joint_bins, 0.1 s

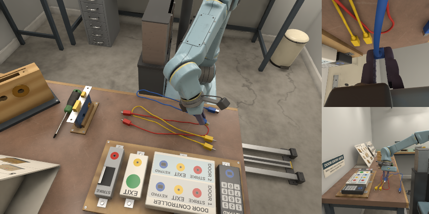R joints 83 7 -26 110 9 84 42, 40 -394 68, 47 -11 -88, 15 99 -4, 14. Torso joints 314. Base. Camera -69 -793 598, -4 63 -78, 99 14 6

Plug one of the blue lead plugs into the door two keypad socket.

124 132 128 116 113 130 137 0 128 128 128 128
